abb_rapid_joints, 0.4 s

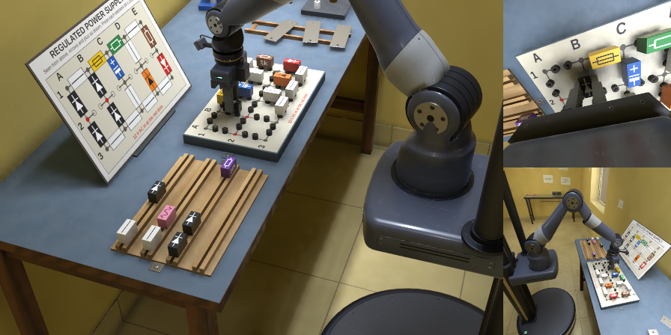R joints 15 48 78 0 54 -14, 550 -130 39, 0 0 -100, -2 -100 0, 19. Torso joints 520. Base. Camera 6 1090 909, 30 -72 -62, -94 -35 -4
MoveAbsJ [14.9,47.8,77.8,-0.1,54.1,-13.7], vmax, fine, tool0;
g_MoveTo 18.7;
Set_torso [519.6];
Set_base [0.0,0.0,0.0];

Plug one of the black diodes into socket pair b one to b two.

MoveAbsJ [14.8,47.9,77.2,-0.2,55.3,-13.6], vmax, fine, tool0;
g_MoveTo 33.7;
Set_base [-0.1,0.0,0.0];
